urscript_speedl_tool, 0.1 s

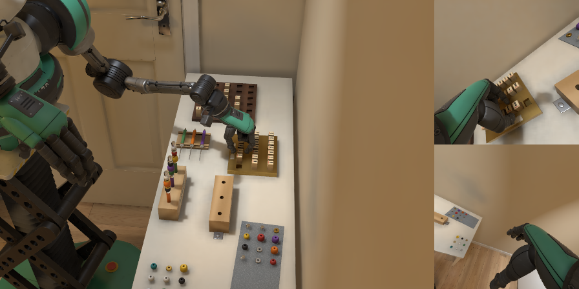R -255 557 591, -1 100 0, 95 1 -31, 96, tips 15 -12 123, 21 106 124, 4 106 125, -13 107 122, -28 104 102. L 63 991 1095, 0 100 0, -100 0 8, 11, tips 15 -28 124, 16 -66 125, 7 -44 66, -10 -41 59, -22 -41 53. Base. Camera 1036, 0 66 75, 100 0 0

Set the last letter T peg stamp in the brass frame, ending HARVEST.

speedl(in_tool([0.000, 0.000, 0.000, 0.00, 0.00, 0.00]), a=5) # right
rq_move(0) # right
set_thumb([0.000, 0.000, 0.000]) # right
set_index([0.000, 0.000, 0.000]) # right
set_middle([0.000, 0.000, 0.000]) # right
set_ring([0.000, 0.000, 0.000]) # right
set_little([0.000, 0.000, 0.000]) # right
speedl(in_tool([-0.045, 0.023, -0.099, 0.00, 0.00, 0.00]), a=5) # left
rq_move(223) # left
set_thumb([0.000, 0.000, 0.000]) # left
set_index([0.000, 0.000, 0.000]) # left
set_middle([0.000, 0.000, 0.000]) # left
set_ring([0.000, -0.008, 0.014]) # left
set_little([0.000, 0.000, 0.000]) # left
set_base([0.000, 0.000, 0.00])
